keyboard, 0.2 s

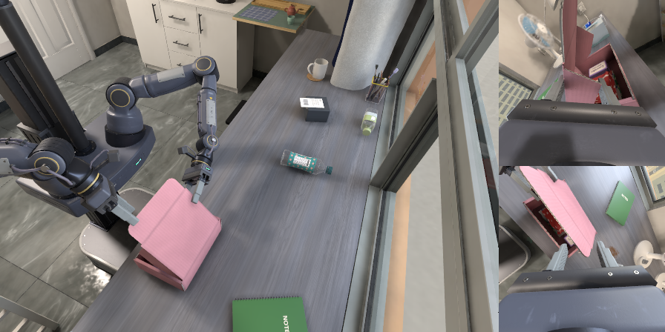R -286 631 378, 53 84 -11, 49 -42 -76, 55. L -170 753 507, -19 23 -95, -68 67 30, 60. Base. Camera 891, 3 75 66, 100 -4 0

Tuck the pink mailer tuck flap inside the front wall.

R> d18 r16 w13 k5 q8 j5 L> x3
